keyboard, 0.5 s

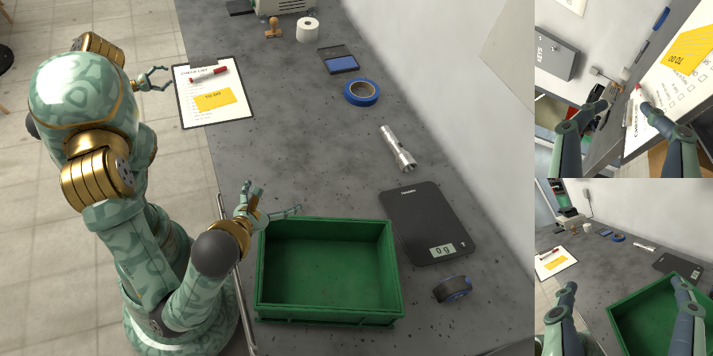R 9 563 374, 46 37 80, 87 0 -50, 83, tips 0 -50 96, 0 49 97. L -314 811 992, 91 -3 42, 21 90 -39, 29, tips 0 20 96, 0 -20 97. Camera 1762, 0 81 59, 100 0 0

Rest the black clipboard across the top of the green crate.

L> a14 f37 s3 i17 e3 l3
